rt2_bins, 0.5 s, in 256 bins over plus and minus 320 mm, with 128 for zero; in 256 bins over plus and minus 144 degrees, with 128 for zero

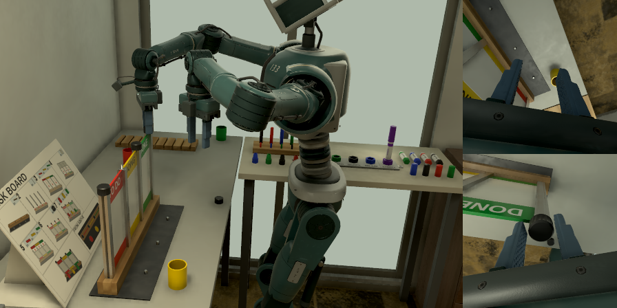R 497 66 283, 0 0 -100, 40 -92 0, 36. L 312 248 319, 0 0 -100, -77 63 0, 44. Base. Camera 136 1433 763, 7 -93 -37, -100 -9 3

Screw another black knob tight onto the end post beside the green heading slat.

0 128 128 128 128 128 184 171 128 128 128 128 128 128 152 128 128 128
